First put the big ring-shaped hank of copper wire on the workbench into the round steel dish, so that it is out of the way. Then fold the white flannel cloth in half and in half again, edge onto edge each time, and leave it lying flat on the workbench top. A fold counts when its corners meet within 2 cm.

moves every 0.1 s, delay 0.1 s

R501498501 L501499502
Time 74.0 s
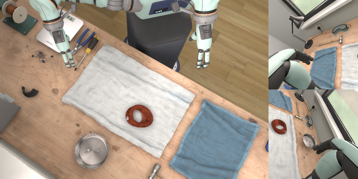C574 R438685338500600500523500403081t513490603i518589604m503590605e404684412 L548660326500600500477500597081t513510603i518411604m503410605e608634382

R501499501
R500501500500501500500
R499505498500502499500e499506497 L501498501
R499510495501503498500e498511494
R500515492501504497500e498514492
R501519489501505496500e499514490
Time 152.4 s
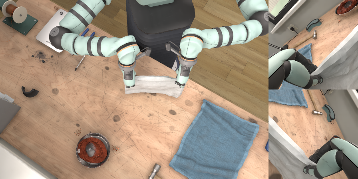C574 R496715321501597526498526403001t512528605i517541605m503541605e428688356 L544714319498600505506495600000t513471605i518459605m503460605e617677365

hold
hold
hold
hold
hold
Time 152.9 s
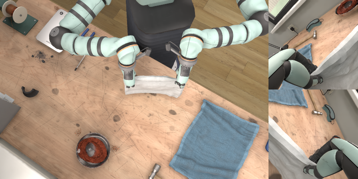C574 R496715321501597526498526403001t512528605i517541605m503541605e428688356 L544714319498600505506495600000t513471605i518459605m503460605e617677365

hold
hold
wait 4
R501497505505500500500 L501496505503500500500
R501495508510500500500 L502494508506500500500
R501494508514500500500 L502494508508501499500
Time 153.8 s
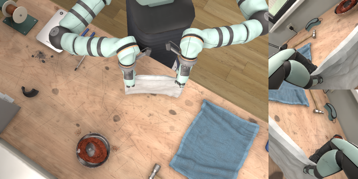C574 R496714322501595531498531405001t512528605i517541605m503541605e428687356 L544714320498600508506492599000t513471605i518459605m503460605e617676365

R501495506516500499500e507493493 L501494507510501499500
R500498499516500499500 L501497500510500499500
R500501492516500499500 L500500492509500499500
R499504485515500500500 L500503486508500500500
R499506481513500500500 L500504482506500500500
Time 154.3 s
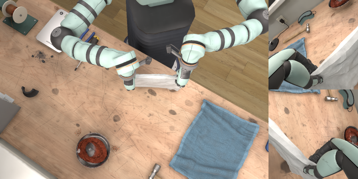C574 R496714322502582558499558418001t512528605i517541605m503541605e432683353 L544713320500597525507475597000t513471605i518459605m503460605e613673364

R499505480509500500500 L499504481504500500500
R499504481505500500500 L499504481503500500500
R499503482e514509492 L500503482502500500500
R499502483500499500500 L500502482501501500500
R500502485 L499502484
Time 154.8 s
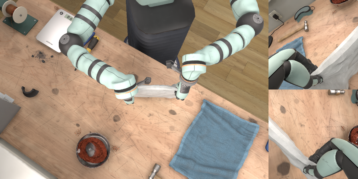C574 R495717311502573568499568427001t512528605i517541605m503541605e439684347 L543716309500594533507467594000t513471605i518459605m503460605e605675362

R500501488 L500501488500500500500
R500500494 L501500494
hold
hold
L501498502500500500500
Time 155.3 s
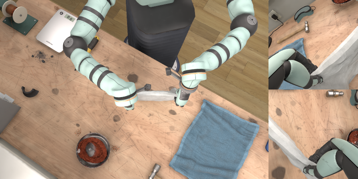C574 R495718306501573568499568427001t512528605i517541605m503541605e443686345 L543717304500594534507466594000t513471605i518459605m503460605e600676362

hold
hold
hold
R501498510496500500500 L501498503497500500500
R501498517491500500500 L501499505494500500500
R501498513486500501500 L501501504493500501500
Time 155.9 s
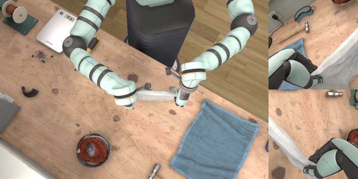C574 R495718307501575566499566425001t512528605i517541605m503541605e441686346 L543717304500595532507468594000t513471605i518459605m503460605e601676362

R501500506483501501500e492515509 L502502501492500501500
R500502500482501501500e494520509 L502504498492499501500
R500503498482500501500 L501505497492499501500
R500504498482500501500 L501505496492500500500
R500503498482500501500 L501504496492500500500
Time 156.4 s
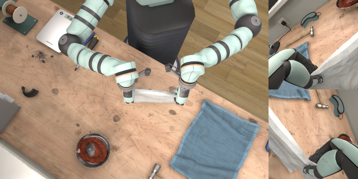C574 R495720309501592539498539408001t512528605i517541605m503541605e435693352 L543719303499598518506482598000t513471605i518459605m503460605e606679363

R500503498482499501500 L501504497491500501500
R500504496484500500500 L501504497491500501500
R500508490492500500500e506521505 L500508492492500501500
R499512483501500501500e513515498 L500511487493500501500
R499514478507500500500e516509493 L500513484494500500500
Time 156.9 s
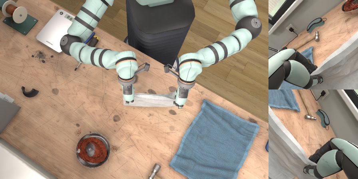C574 R495723305501599512498512401001t512528605i517541605m503541605e434704357 L542723299498600502507498600000t513471605i518459605m503460605e608683363

R499514476509500500500 L500513483494500500500
R499515477509500500500 L500515484494500501500
R499517478509500500500 L500517484494500501500
R500519479509500500500 L500518484494500500500
R500520480509500499500 L500519484494499501500
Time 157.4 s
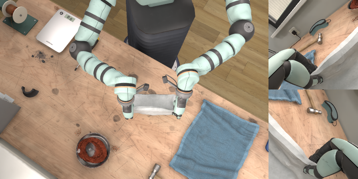C574 R494733292501596528498528404001t512528605i517541605m503541605e444707352 L542732289497600491507509599000t513471605i518459605m503460605e603689364

R499521481509500499500 L500520485495500501500
R499520483508500500500 L500520487496500500500
R500520485507500500500 L500520488496500500500
R500519487506500500500 L500519489495500501500
R500516491505499500500 L500516492496500501500
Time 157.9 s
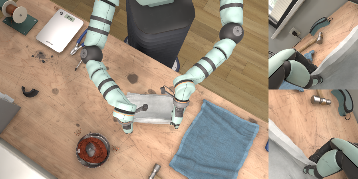C574 R494745281501590544498544410001t512528605i517541605m503541605e456707347 L541744280497599483506517598000t513471605i518459605m503460605e596694365

R500511494504499500500 L501511495497500500500
R501505497502500500500 L501505498
hold
hold
hold
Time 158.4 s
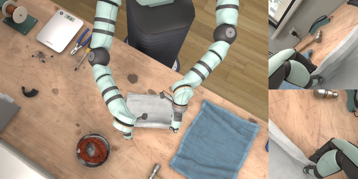C574 R494751278501586550499550414001t512528605i517541605m503541605e462705344 L541750276497598479506521598000t513471605i518459605m503460605e591697365

hold
hold
R500498500t502519493i499491496m501497498 L500498501t501483494i498510496m501503498
R500498499t501502499i501508502m500512502 L500498500t500500499i500492501m500487501
R501497499t500482500i501529502m500526502 L501498499t500520501i500476502m500474502
R501498500t500474500i501533500m500532500 L502498499t500527500i500466500m500467500
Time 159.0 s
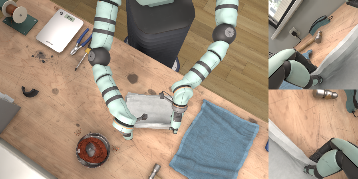C574 R493751277501587550499550413005t513528605i517545606m503547606e463705344 L541750276497598479506521598005t513472605i518456606m503453606e591697365

R500498499t500475500i500524499 L501497499t500525499i499470498
R500498498t500486499i500514498m500513498 L500497499t500513499i499483497m501487498
R500498498m500505499 L500498498i500493498
R500497497i500508498m500504499 L501498497
R500495495 L501495495m500499500
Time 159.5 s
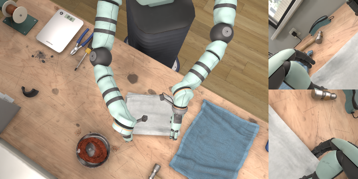C574 R493751275501587550499550413060t512502605i518574606m503576605e465704343 L541749274497598479506521598062t513498605i517424605m504424605e588696365

R501492494i500505499m500501500 L500491494
R501487493i500500501 L500486494
R500482493i500498501 L501482494
R500476495m500499500 L501476496e491483497
R500472497 L501473498
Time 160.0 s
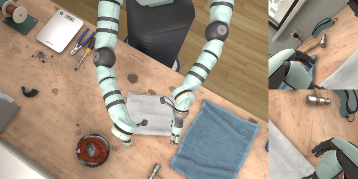C574 R493745270501587550499550413064t512501604i518578605m503577605e469698340 L541743269496598479506521598062t513498605i518423605m504423605e581692365

R500473498i500499500 L501474499
R501477500 L501478500
R501484502 L501483502
R501490502 L502489503
R501494502
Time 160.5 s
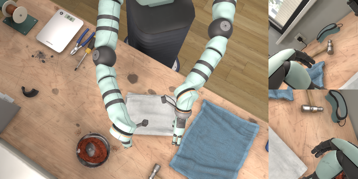C574 R493734269501587550499550413063t512501604i518577605m503577605e470692338 L541732268497598479506521598062t513498605i518423605m504423605e582685363

hold
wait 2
L501498504
R501497504 L502498505
L502498505
hold
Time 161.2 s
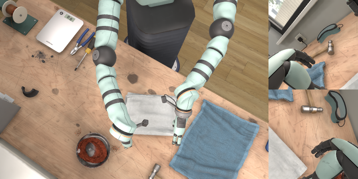C574 R493733269501587550499550413063t512501604i518577605m503577605e470691338 L541732268497598479506521597062t513498605i518423605m504423605e584685363

R500498503
hold
R501498504
R501499508499500500500 L500498507501502500500
R500500514498499500500 L499500512502506499500
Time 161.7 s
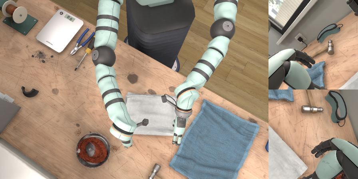C574 R493733270501587550499550413063t512501604i518577605m503577605e469692338 L541732268497598479507521598062t513498605i518423605m504423605e584685363

R499501523497498500500 L499502519503511498500
R499502531496498500500 L497502525504514497500
R499503535495498499500 L496503529505516496500
R499504536495497499500 L496504530505517496500e520501500
R499504537496497500500 L497505529506518496500
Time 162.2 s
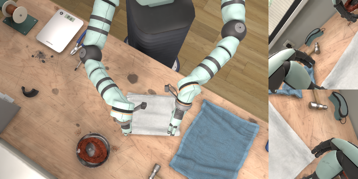C574 R492736284500591542502542409063t512501604i518577605m503577605e454704346 L539734280498599486531513594062t513498605i518423605m504423605e596687363

R499504537496497500500 L497505528506518496500
R499504536496497499500 L496504528506518497500
R499504535496497499500e480513522 L495504529506518497500
R498504535496497500500e482512522 L496504529506517496500
R498504536495497500500e482510522 L495504528505517496500
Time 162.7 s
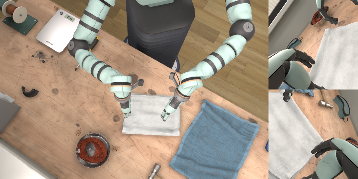C574 R491739303498594533508533406063t512501604i518577605m503577605e439711358 L536738295503600497561501579062t513498605i518423605m504423605e604688364

R499504536495497499500e482509523 L495504528505518496500
R499504535496497500500e484508523 L496504528506518496500
R499504534496497500500 L496504528506517496500
R499504533496497500500 L495504527505516496500
R499503527497498500500 L496504521504513497500
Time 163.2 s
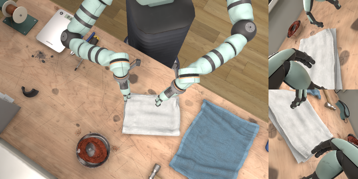C574 R489742322497597523514523404063t512501604i518577605m503577605e429716371 L533741310511599504583489555062t513498605i518423605m504423605e607689364

R500501518498499500500 L498502514503508498500
R501500509499499500500 L500500507502504499500
R501499503 L501499503
hold
hold
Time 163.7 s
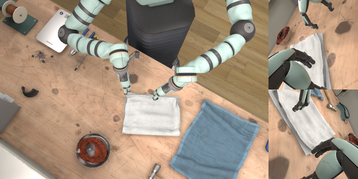C574 R489743328497598520516521403063t512501604i518577605m503577605e425717377 L532742315514599507588485544062t513498605i518423605m504423605e606690364

hold
hold
L501498500
R500499500 L500498499
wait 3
R504502501498507500500 L501500502
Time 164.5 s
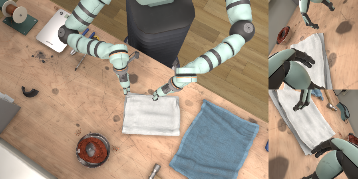C574 R489743328497598520516521403063t512501604i518577605m503577605e425717377 L532742315514599507588485545062t513498605i518423605m504423605e605690364

R506506502495514500500e509511500 L501502502
R507507503494516500500e510514501 L501502501
R507507503494516501500 L501502501
R507508502494517501500 L501502501
R507508503495516500500 L501502501
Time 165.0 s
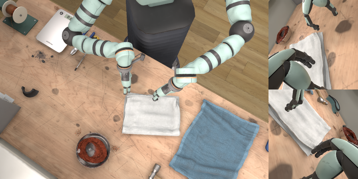C574 R491747328500599513493513401063t512501604i518577605m503577605e429722377 L532744315514599507588485545062t513498605i518423605m504423605e605691364

R505508503496512501500 L500504501
R503508502497507501500 L500506502
R502508501 L501507502
R501508501 L501508501
R500505501 L500508501
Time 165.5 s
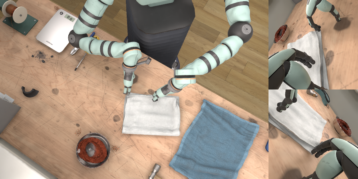C574 R494753328502600507474507404063t512501604i518577605m503577605e433727378 L532747315514599507588485545062t513498605i518423605m504423605e605693365

R500502501 L500507501
L502505501
L504503501
L504501501
L504499501
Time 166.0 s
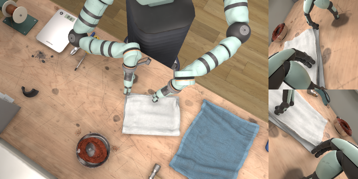C574 R494754328502600506474506404063t512501604i518577605m503577605e433727379 L532751315514599507588485545062t513498605i518423605m504423605e605695366

L505498501
L505498502
hold
hold
Ri501500500
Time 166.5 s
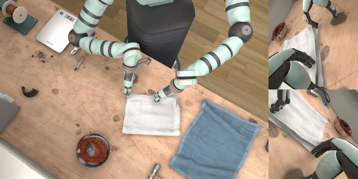C574 R494754328502600505474506404062t512501604i518576605m503577605e433727379 L534751315514599507588485545062t513498605i518423605m504423605e607696366

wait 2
L502500501
L503501501
L504500501
L505499501
Ri500501501 L505499501
L504499501i500501500
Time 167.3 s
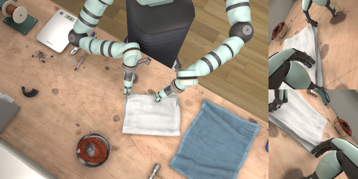C574 R494754328502600505474506404062t512501604i518576605m503577605e433727379 L536752315514599507588485545063t513498605i518423605m504423605e608696366

L503499501
hold
hold
Ri500501499
hold
hold
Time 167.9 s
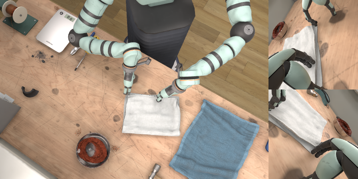C574 R494754328502600505474505403062t512501604i518576606m503577605e433727379 L537752315514599507588485545063t513498605i518423605m504423605e609696367

L500500500
hold
hold
Ri501501500 L502499502
L502499504
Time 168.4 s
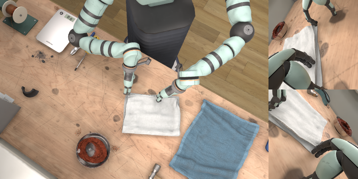C574 R494754328502600505474506403063t512501604i518577605m503577605e433727379 L537752315514599507588485545062t513498605i518424605m504423605e608696367

L502500505
L503500504
Ri500501501 L503499504i500501501
L503499504m500501500
L502500503
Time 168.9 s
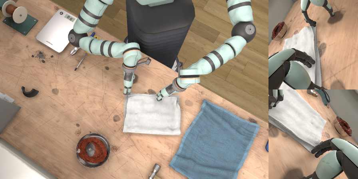C574 R494754328502600505474506404063t512501604i518577605m503577605e433727379 L538752317513599507588485545063t513498605i518423605m503423605e611696367

hold
Lm500502500
Li500503500
R501501501
R501497502
R500493502i500501499 L501499501
R499488502i500500499 L501495501i500502500
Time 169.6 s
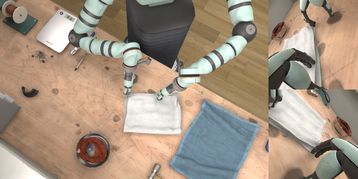C574 R494753328502600506474506404063t512501604i518577606m503577605e433727379 L538752318513599507588485545062t513498605i518424606m503424605e611696367

R499485503 L501490501
R497483502 L501485502i500500499
R494481499 L501480502i500499500m500499500
R492481497i500499500 L501478501i500498500
R491482497 L501480501
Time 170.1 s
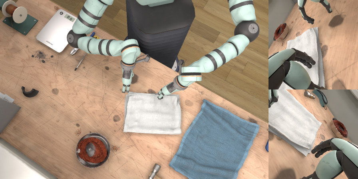C574 R492746328502600506474507404063t512501604i518577605m503577605e432725377 L538746318514599507588485545061t513498605i518425605m504424605e612693366

R494489498 L501487501
R499496500
R501498501
hold
R501498500500501500500 L501499501500500501500t500499500i500502500m500503500
